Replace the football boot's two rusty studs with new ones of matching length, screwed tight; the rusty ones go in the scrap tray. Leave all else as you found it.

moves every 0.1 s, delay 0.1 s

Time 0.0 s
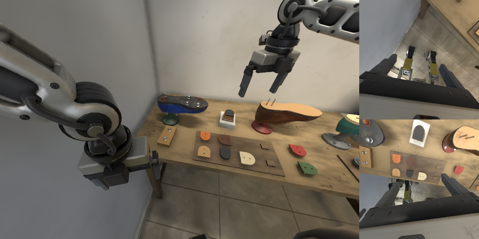C542 R568551346500600500598500522110e613510292 L474576283500600500598500522110e441463257

hold
B500500497
B500500489
B500500477
B500500466
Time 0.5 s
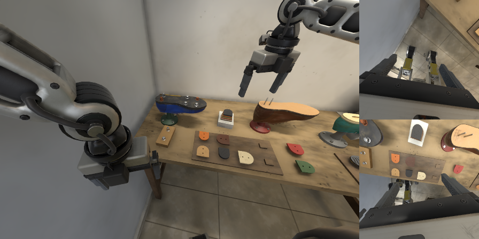C542 R568551346500600500598500522110e613510293 L474576283500600500598500522110e441463257

R501500499 B500500456
R501500499 L501500500 B500500446
B500500438
R501500500 B500500431
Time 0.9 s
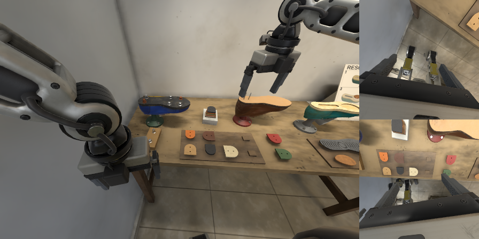C542 R569551346500600500598500522110e612510294 L475576283500600500598500522110e440463256

R501500500 B500500426
B500500423
B500500422
B500500421
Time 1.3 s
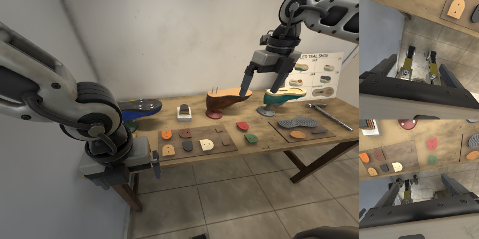C542 R569551346500600500598500522110e612511294 L475576283500600500598500522110e440463256

B500500422
B500500426
B500500431
B500500437
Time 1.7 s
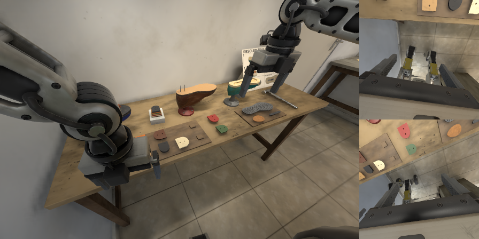C542 R569551346500600500598500522110e612511294 L475576283500600500598500522110e440463256

B500500445
B500500455
R499500500 B500500465
B500500475
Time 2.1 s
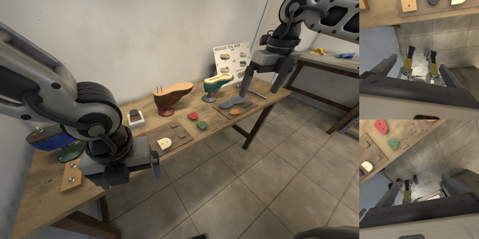C542 R569551346500600500598500522110e613511293 L475576283500600500598500522110e440463257

R499500501 B500500487
R499500501 L499500500 B504500496
B515500500
B531500501
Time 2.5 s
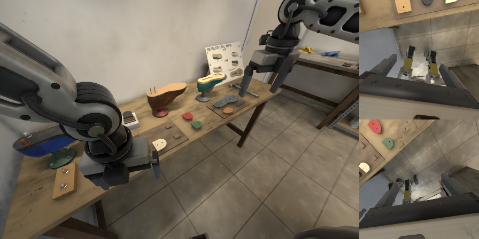C542 R568551346500600501598500522110e614511291 L474576284500600500598500522110e441463257

B545500500
B553500500
B556500499
B552500500
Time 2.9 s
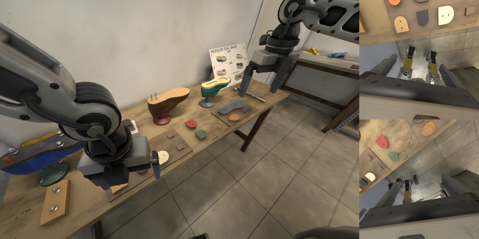C542 R568551346500600500598500522110e614510288 L474576283500600500598500522110e442463254

B543500500
B530500500
B514500500
R500499498 B502500502
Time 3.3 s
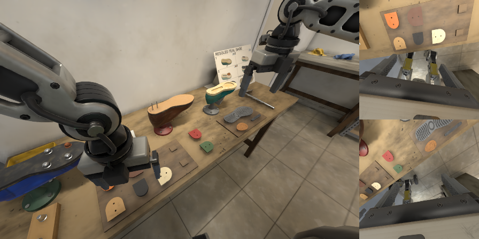C542 R568551346500600500598500522110e614510290 L474576283500600500598500522110e441463256

B498500508
B499500515
B500500523
R499500501 B501500529
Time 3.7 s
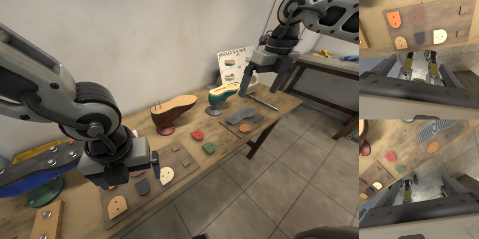C542 R568551346500600500598500522110e614510291 L474576283500600500598500522110e441463258

B501500536
B500500542
L499500500 B500500549
B500500554
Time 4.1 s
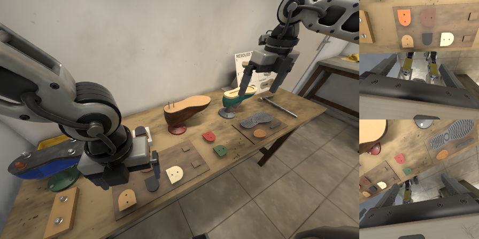C542 R568551346500600500598500522110e615510290 L474576283500600500598500522110e441463258

R499500500 B500500559
B500500564
B500500569
B500500573
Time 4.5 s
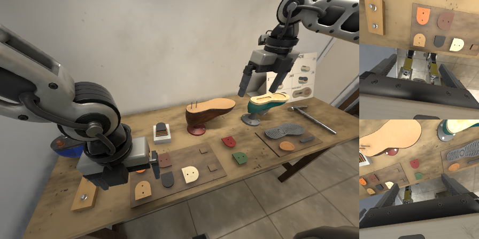C542 R568551346500600500598500522110e615510289 L474576283500600500598500522110e442463259

B500500576
B500500579
B500500581
B500500583
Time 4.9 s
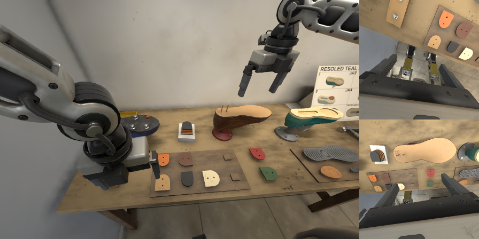C542 R568551346500600500598500522110e615510289 L474576283500600500598500522110e442463259

B500500585
B500500586
R499500501 B500500585
B500500585
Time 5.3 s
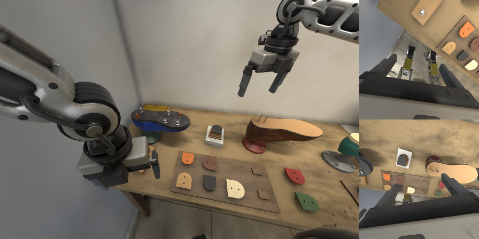C542 R568551346500600500598500522110e615510288 L474576283500600500598500522110e442463259

R500500500 B500500584
B500500582
B500500579
B500500577
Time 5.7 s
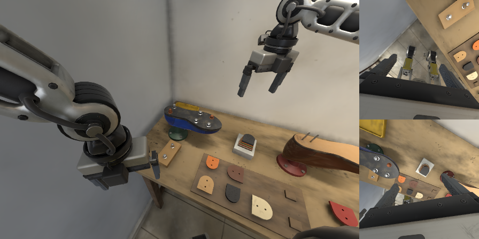C542 R568551346500600500598500522110e615510289 L474576283500600500598500522110e442463259

B500500574
B500500570
B500500565
B500500560
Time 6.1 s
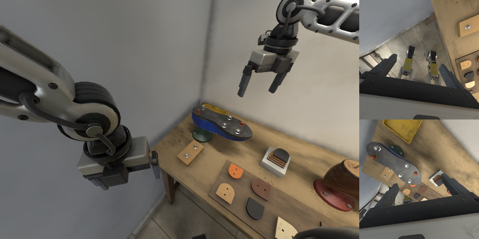C542 R568551346500600500598500522110e615510289 L474576283500600500598500522110e442463259

R501500499 B500500555
B500500550
B500500544
B500500537
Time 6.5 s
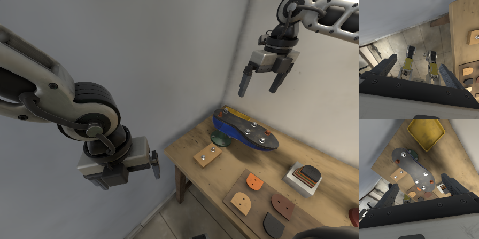C542 R568551346500600500598500522110e614510290 L474576283500600500598500522110e441463258

B500500531
R501500500 B500500524
B500500517
L501500500 B500500510
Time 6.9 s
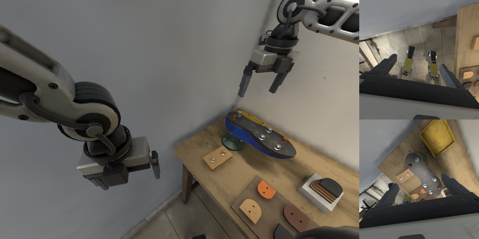C542 R568551346500600500598500522110e614510291 L474576283500600500598500522110e441463258

R501500500
hold
hold
hold
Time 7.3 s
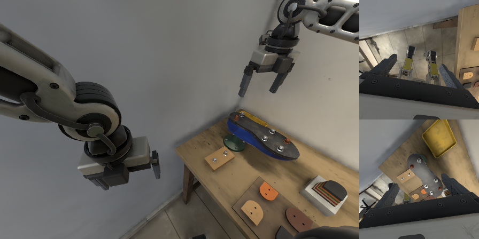C542 R568551346500600500598500522110e613510292 L474576283500600500598500522110e441463257

R500498500500511500460
R500497500500524500460
R499497500500537500460
R498498501500547500466
